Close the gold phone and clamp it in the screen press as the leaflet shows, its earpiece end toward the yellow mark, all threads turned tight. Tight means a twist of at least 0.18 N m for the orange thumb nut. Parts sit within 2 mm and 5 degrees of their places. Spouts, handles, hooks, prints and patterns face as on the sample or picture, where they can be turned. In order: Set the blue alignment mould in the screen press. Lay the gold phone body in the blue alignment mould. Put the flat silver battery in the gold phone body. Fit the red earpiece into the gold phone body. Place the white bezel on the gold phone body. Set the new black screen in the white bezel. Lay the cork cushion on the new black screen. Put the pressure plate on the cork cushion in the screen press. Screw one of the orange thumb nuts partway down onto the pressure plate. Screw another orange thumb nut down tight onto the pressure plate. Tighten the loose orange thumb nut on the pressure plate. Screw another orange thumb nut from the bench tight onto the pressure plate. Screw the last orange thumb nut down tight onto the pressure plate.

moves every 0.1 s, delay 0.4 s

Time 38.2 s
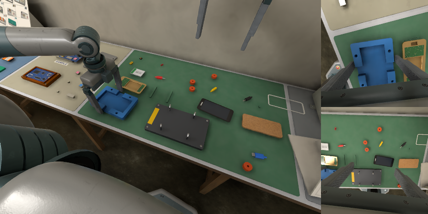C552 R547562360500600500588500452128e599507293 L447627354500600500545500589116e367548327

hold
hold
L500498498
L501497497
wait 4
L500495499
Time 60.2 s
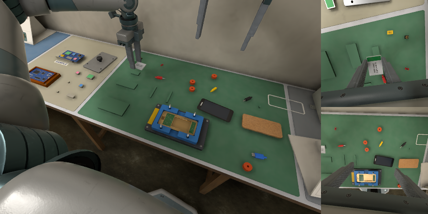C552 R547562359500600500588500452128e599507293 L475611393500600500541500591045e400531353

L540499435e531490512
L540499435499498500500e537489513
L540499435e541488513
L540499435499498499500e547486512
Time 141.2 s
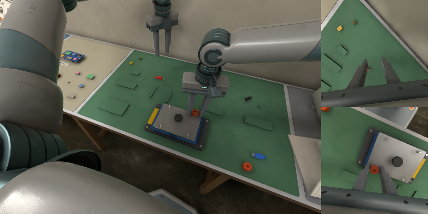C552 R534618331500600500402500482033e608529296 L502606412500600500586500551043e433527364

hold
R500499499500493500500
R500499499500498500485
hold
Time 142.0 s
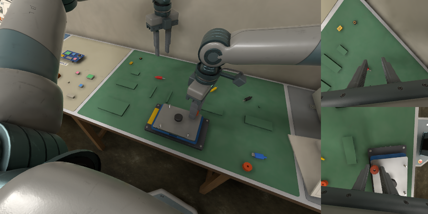C552 R534618331500600500442500418025e609532296 L502606412500600500586500551043e433527364

R501500498500556500500e497492500
R500500498500568500500
R500500498500573500500
R500500498500575500500e496491500
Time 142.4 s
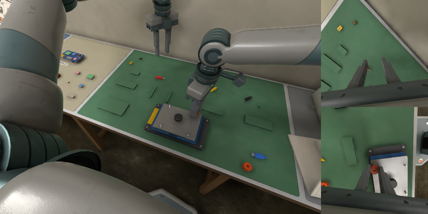C552 R534618331500600500427500432025e609532296 L502606412500600500586500551043e433527364

R500500498500575500500
R500499498500576500500e495487499
R500499498500576500500
R500499498500576500500e494486499
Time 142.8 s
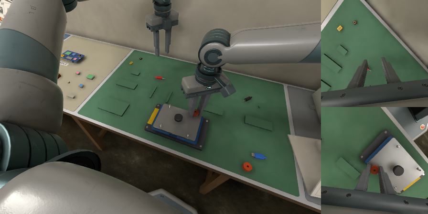C552 R534618331500600500400500495025e608529296 L502606412500600500586500551043e433527364

R500499498500575500500
R500499498500575500500e492486500
R500499498500575500500
R500499499500576500500e492484499
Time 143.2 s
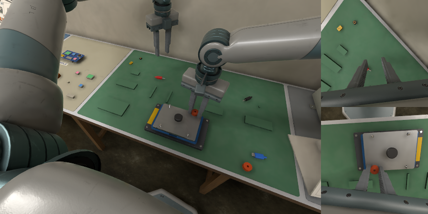C552 R534618331500600500429500571025e606524295 L502606412500600500586500551043e433527364

R500499499500576500500
R500499499500576500500e489482499
R500499499500576500500
R500499499500576500500e488481498
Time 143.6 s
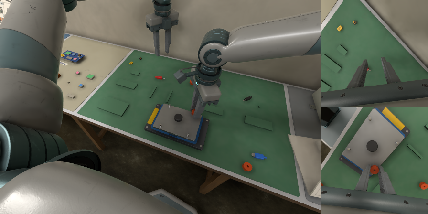C552 R534618331500600500505500600025e604519295 L502606412500600500586500551043e433527364

R500499499500576501500
R500499499500575500500e485480498
R500499499500575500500
R500499499500575501500e481477497
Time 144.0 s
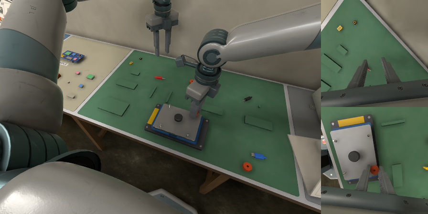C552 R534618331500600500584500555025e601513295 L502606412500600500586500551043e433527364

R500499499500576500500
R500499499500576500500
R500499499500576500500e476477496
R500499499500576500500
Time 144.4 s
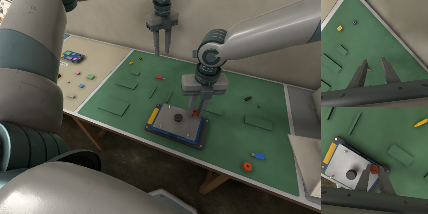C552 R534618331500600500597500475025e596506294 L502606412500600500586500551043e433527364

R500499499500576500500
R500499499500575500500e467476495
R500499499500563500500
R500499499500541500500
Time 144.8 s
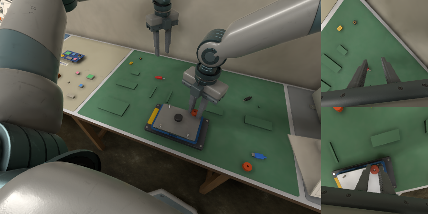C552 R534618331500600500545500411025e588498292 L502606412500600500586500551043e433527364

hold
hold
hold
hold
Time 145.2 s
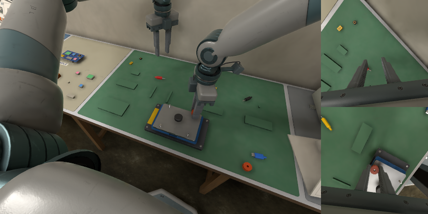C552 R534618331500600500483500401025e579491290 L502606412500600500586500551043e433527364

R500499499500500500510
R500499499500500500508
hold
hold
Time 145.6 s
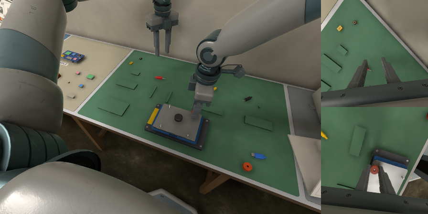C552 R534618331500600500480500402025e578490290 L502606412500600500586500551043e433527364

R501499498
R501497498501498500500
R501493498501496500500
R501485499500488500500
R501478501500479500510
R501475507500467500500
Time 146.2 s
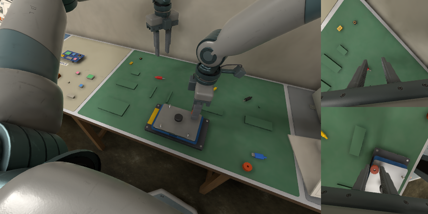C552 R534618331500600500480500402033e578490290 L502606412500600500586500551043e433527364

R502477513500457500500
R503484521500450500500e525525508
R504492526500446500500e522532513
R504497530500445500500e517535516
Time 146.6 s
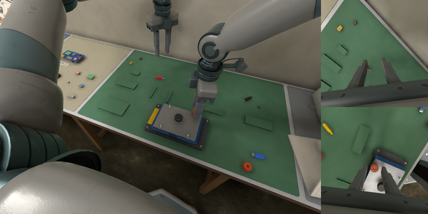C552 R534613332500600500500500400043e582490288 L502606412500600500586500551043e433527364

R504499531501444500500
R504499532501444500500
R504499532501444500500
R504499532501444500500e504535515
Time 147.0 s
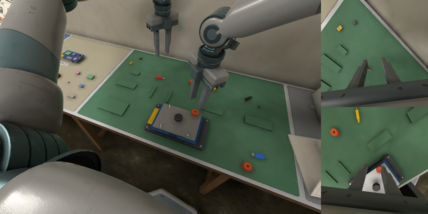C552 R535609340500600500554500416043e590498291 L502606412500600500586500551043e433527364

R504499532501444500500e499532515
R504499532501444500500e496530514
R504499532501444499500e494531514
R505500532501444499500e492531514
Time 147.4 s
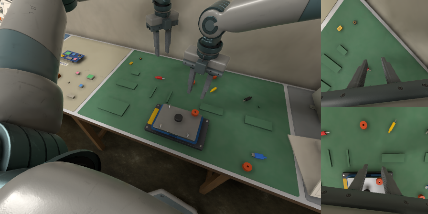C552 R536609352499600500596501470043e594509296 L502606412500600500586500551043e433527364

R505500532501444500500e490530514
R504499532501444500500e487528514
R504499532501444500500e484526513
R504499532501444500500
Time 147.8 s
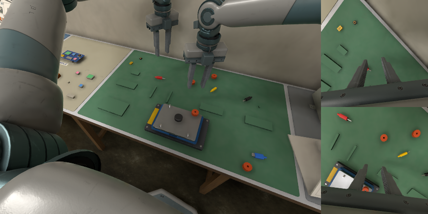C552 R537609363500600500595500532043e592518300 L502606412500600500586500551043e433527364

R504500532501444499500
R504500531501446500500
R504503528501449500500e473524513
R504509522501459500500e476521511
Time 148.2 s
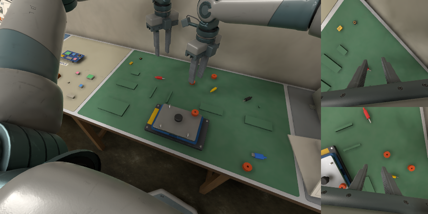C552 R538609372500600500565501576043e588526304 L502606412500600500586500551043e433527364

R503516516501469499500
R502524509501482499500
R501528504
R500525500501497500500
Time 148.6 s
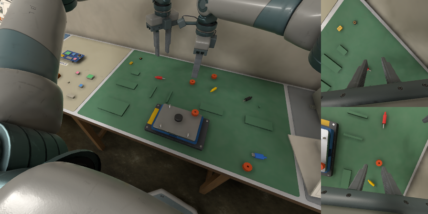C552 R539610382499600499514501599043e581534307 L502606412500600500586500551043e433527364

R500518499
R500509498
R500504498
hold
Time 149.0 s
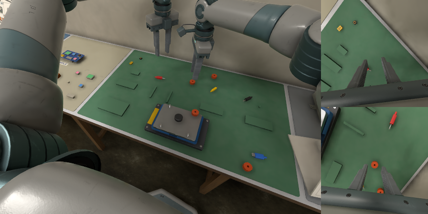C552 R539618384500600500498500600043e578540309 L502606412500600500586500551043e433527364

hold
hold
R501501499
R501504499
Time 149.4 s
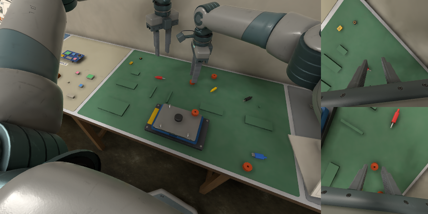C552 R539621384500600500498500600043e579541309 L502606412500600500586500551043e433527364

R501509499
R500513499
R500515499
R500515499
R500512498
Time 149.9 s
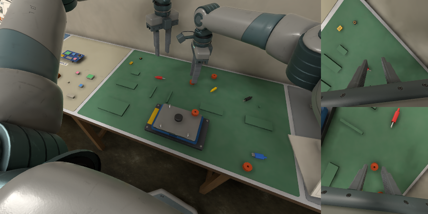C552 R539622384500600500498500600043e579542309 L502606412500600500586500551043e433527364

R500508498
R500504498
hold
hold
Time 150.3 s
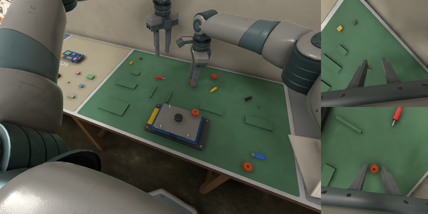C552 R539627384500600500498500600043e578546309 L502606412500600500586500551043e433527364

R501499499500500500476
hold
hold
R500499498
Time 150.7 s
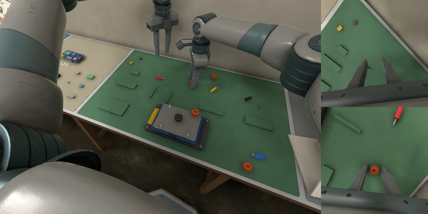C552 R539628384500600500498500600043e579546309 L502606412500600500586500551043e433527364

hold
R500499498500500500494
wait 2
R500496498
R500491498
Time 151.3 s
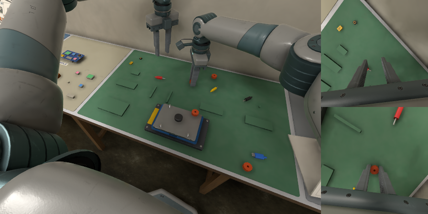C552 R539628384500600500498500600025e578547309 L502606412500600500586500551043e433527364

R500480498e496488500
R501469498
R501459498
R500455497500498500500
R496458491500491500500
R491465484500482500500
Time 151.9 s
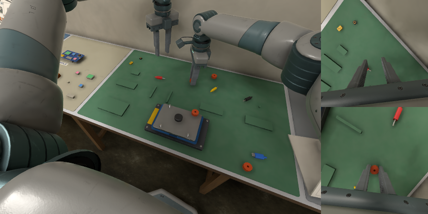C552 R539624384500600500498500600025e578543309 L502606412500600500586500551043e433527364

R485477472500468500500e514481493
R480486463500457500500
R476494456500449500500
R475497453499445500500
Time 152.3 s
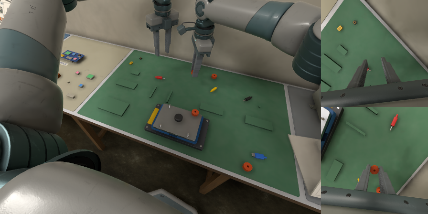C552 R538611383500600500490500600025e580535308 L502606412500600500586500551043e433527364

R474498452499444501500e515498495
R474499452499443500500e511498496
R473499452499443500500e508499497
R473499451499443500500e506501498
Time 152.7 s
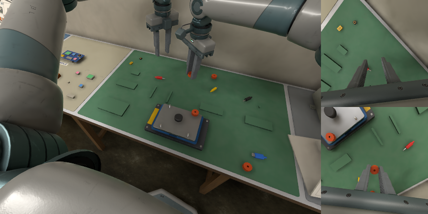C552 R530608369501600501436500577025e587531305 L502606412500600500586500551043e433527364

R473499451499444500500e504503499
R473499451499444501500e502503500
R473499452499443500500
R473499452500443500500
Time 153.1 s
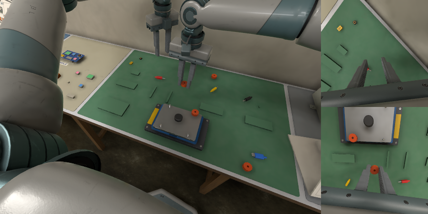C552 R523608355501600501405500531025e590530304 L502606412500600500586500551043e433527364

R473499452500443500500
R474500452499443500500e492506504
R474500453499444500500e491505504
R475501455499446500500e488506505
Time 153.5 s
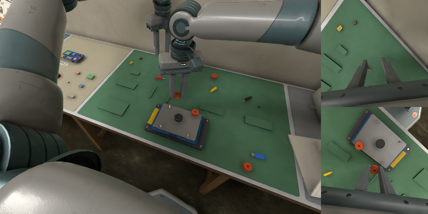C552 R513608338500600501408501462025e590530304 L502606412500600500586500551043e433527364

R479506462499455501500e489509505
R484510470499465501500
R490513481500479500500
R495512490500489500500
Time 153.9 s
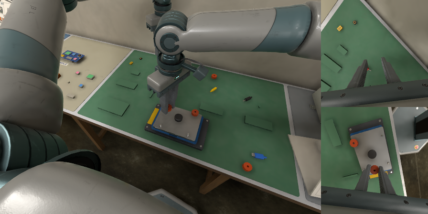C552 R506608326500600500441501419025e588531305 L502606412500600500586500551043e433527364

R499508495
R500504498
hold
hold
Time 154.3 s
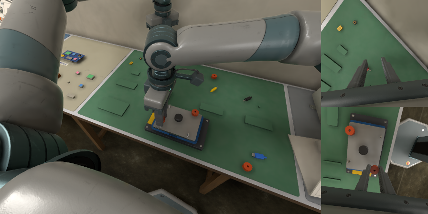C552 R502612318500600500469500405025e585534307 L503606412500600500586500551043e433527364

hold
R500500498
R500502498
R500504498
R500506499
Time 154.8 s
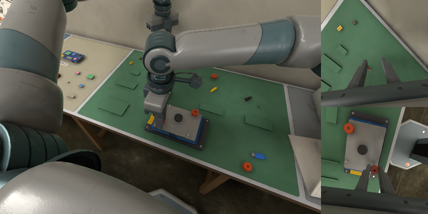C552 R502613318500600500470500405025e585535307 L503606412500600500586500551043e433527364

R500507499
R501507499
R501507499
R501507499
R500505499
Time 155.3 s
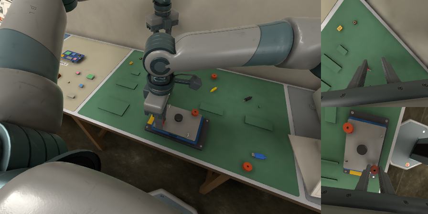C552 R501615318500600500470500405025e585536307 L503606412500600500586500551043e433527364

R500504499
hold
hold
hold
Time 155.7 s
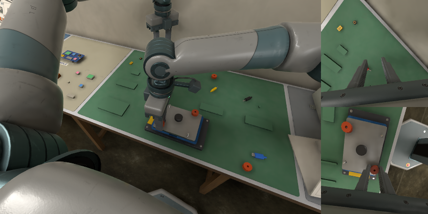C552 R502617318500600500470500405025e585538307 L503606412500600500586500551043e433527364

R500500499500523500500
R500500499500547500500
R500500499501566500500e500493499
R500500499501573500500
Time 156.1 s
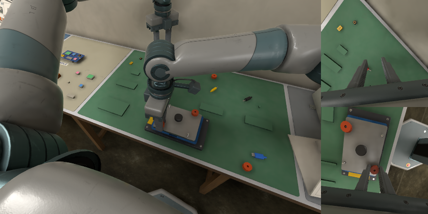C552 R502618318500600500470500405025e585538307 L503606412500600500586500551043e433527364

R500500499500575500500
R500500499500575500500e499491499
R500500499500575500500
R500500499500575500500
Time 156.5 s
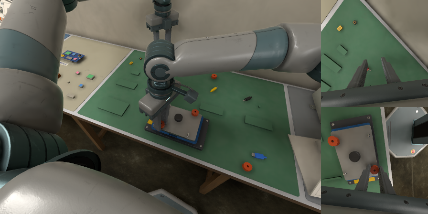C552 R502617318500600500416500446025e584536307 L502606412500600500586500551043e433527364

R500500499500576500500
R500500499500576500500e497490499
R500500499500576500500
R500500499500576500500
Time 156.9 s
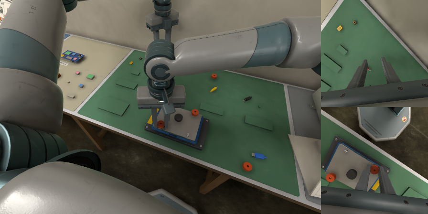C552 R502618318500600500403500526025e584533307 L502606412500600500586500551043e433527364

R500500499500575500500e497487498
R500500499500575500500
R500500499500575500500
R500500499500576500500
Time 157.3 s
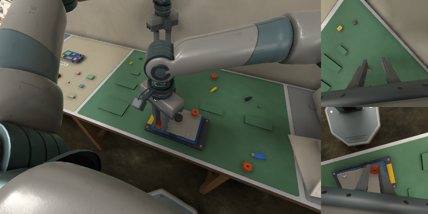C552 R502618318500600500455500589025e583530306 L502606412500600500586500551043e433527364

R500500499500576500500e495487498
R500500499500576500500
R500500499500576500500e493484497
R500500499500576500500
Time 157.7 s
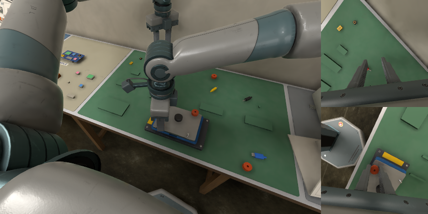C552 R502618318500600500535500593025e582526306 L502606412500600500586500551043e433527364

R500500499500575500500e492483496
R500500499500575500500
R500500499500575500500
R500500499500576500500e490481495
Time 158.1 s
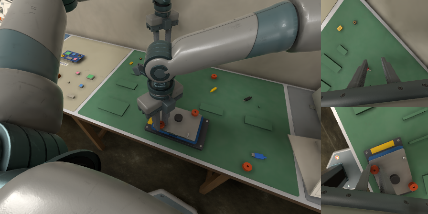C552 R502618318500600500593500536025e580520305 L502606412500600500586500551043e433527364

R500500499500576500500
R500500499500576500500
R500500499500576500500e485478493
R500500499500572500500
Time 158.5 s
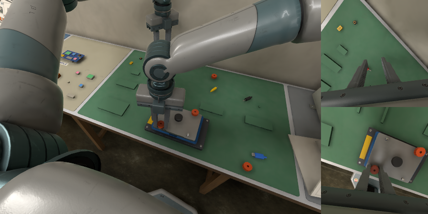C552 R502618318500600500589500455025e577514303 L502606412500600500586500551043e433527364

R500500499500552500500
R500500499500530500500
hold
hold
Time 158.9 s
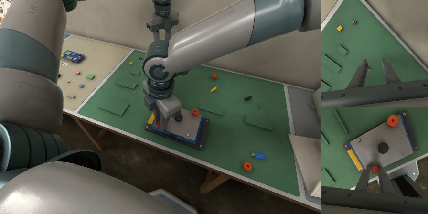C552 R502618318500600500537500407025e572506301 L502606412500600500586500551043e433527364

hold
hold
R500500499500499500510
R500500499500499500508
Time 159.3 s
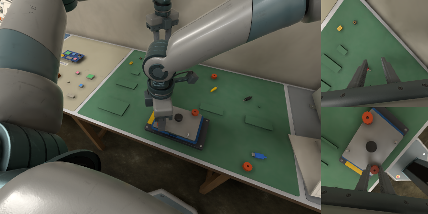C552 R502618318500600500511500401025e570504300 L503606412500600500586500551043e433527364

hold
hold
R500499498501487500500
R500499498501465500500
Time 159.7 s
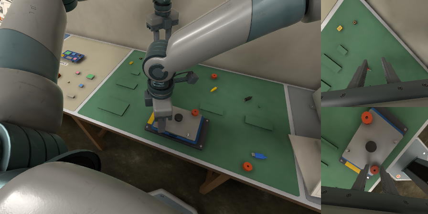C552 R502618318500600500511500401034e570504300 L503606412500600500586500551043e433527364

R500499499500444500500e514520508
R501499499500432500500
R501499499500427500500
R501500499500425500500e514525507
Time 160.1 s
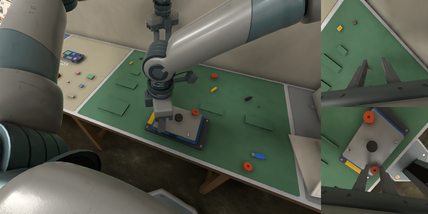C552 R502618318500600500531500405033e571505300 L503606412500600500586500551043e433527364

R500500499500424500500
R500499499500425500500
R500499499501425500500e510521505
R501499499500425500500
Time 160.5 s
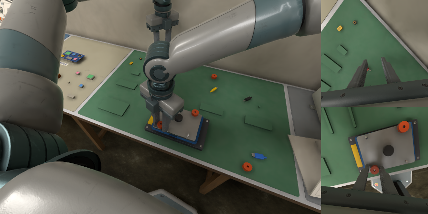C552 R502618318500600500585500447033e576513303 L503606412500600500586500551043e433527364

R501499499501424500500
R500500499500424500500e507518504
R500499499500424500500
R500499499501425499500
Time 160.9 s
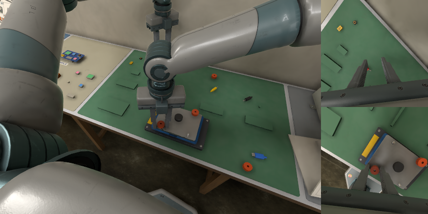C552 R502618318500600500596500528033e580519304 L503606412500600500586500551043e433527364

R500499498501425500500
R501500498501425500500e505514502
R501500499500424500500
R501499499500424500500
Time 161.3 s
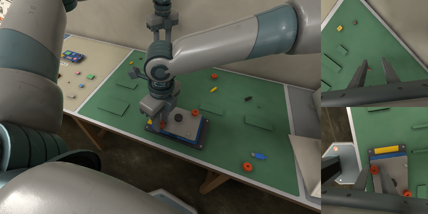C552 R501618318500600500534500594033e582525305 L503606412500600500586500551043e433527364

R500499499500424500500
R500499499501424500500e503513502
R500499499501425500500
R500499499501425500500
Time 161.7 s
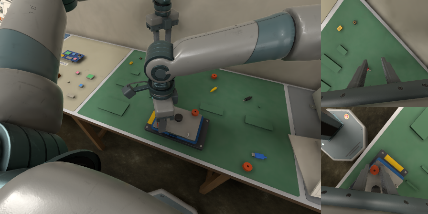C552 R502618318500600500453500588033e583529306 L503606412500600500586500551043e433527364

R500499498500425500500e503510501
R500500498500424500500
R501499499500424500500
R500499499501424500500
